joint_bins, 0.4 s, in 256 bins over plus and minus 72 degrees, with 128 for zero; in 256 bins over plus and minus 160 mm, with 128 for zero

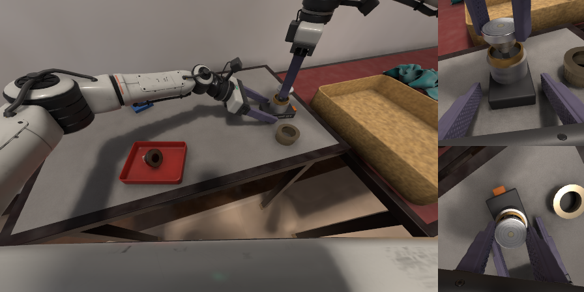R joints 110 32 -99 71 -74 97 -24, 551 -216 100, 0 0 -100, -89 45 0, 47. L joints 85 11 -99 67 -37 32 -64, 549 -184 18, 6 -88 -47, -100 -7 0, 94. Torso joints 252. Camera 143 -1 361, 59 -1 -81, -2 -100 0

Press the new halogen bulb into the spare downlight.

128 128 128 128 128 128 128 67 128 128 128 128 128 128 128 104 128
